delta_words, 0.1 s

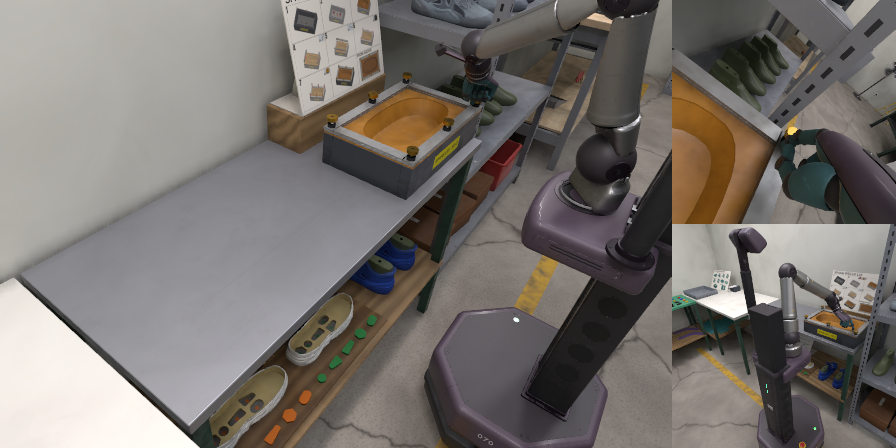R 416 559 1207, 0 100 0, 59 0 81, 0, tips 33 78 95, 28 106 123, 5 40 64, -10 38 58, -22 38 54. Base. Camera 1509, 4 64 77, 100 -7 0

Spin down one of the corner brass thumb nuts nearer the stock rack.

R up 1 away 17 tipaway 0t500500500i501503498m500500500r500500501l500500500
